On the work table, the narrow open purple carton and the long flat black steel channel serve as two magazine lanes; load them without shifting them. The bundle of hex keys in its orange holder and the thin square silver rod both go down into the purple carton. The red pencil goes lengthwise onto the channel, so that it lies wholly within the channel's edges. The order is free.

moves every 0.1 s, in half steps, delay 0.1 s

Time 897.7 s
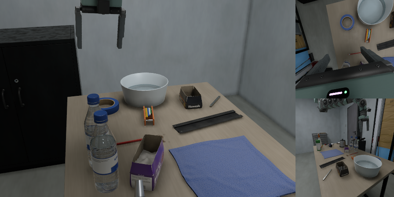C525 R461555461488599506594510532110e513471423

hold
R500500500497526501500
R500500500491566505500
R498500499488592506500
R500500500488600506500
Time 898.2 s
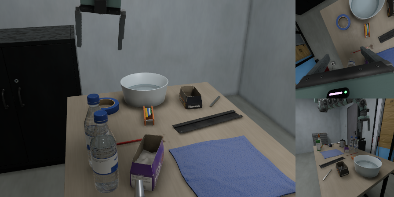C525 R461555461488599506599513492110e513472423

R500500500488602506500
R502500501488602507500
R498500499488600507500e497534492
R498500499488600507500
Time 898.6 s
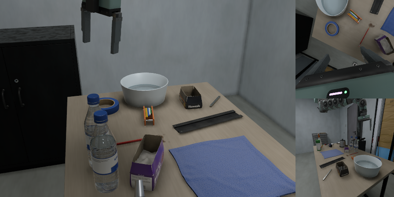C525 R461554461488599507567513427110e513476422

R499504497486602507500
R504502502487602505500e494514493
R502502501488602506500e500498500
R501500503488600506500e500498500
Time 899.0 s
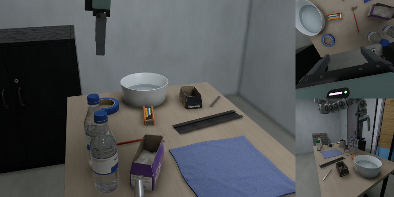C525 R461555461488599507499506400110e512480420

R500500500488600507500e501500503
R500498500488602507500e500504500
R500498500488602507500e500500504
R498500499486602507500e499498502
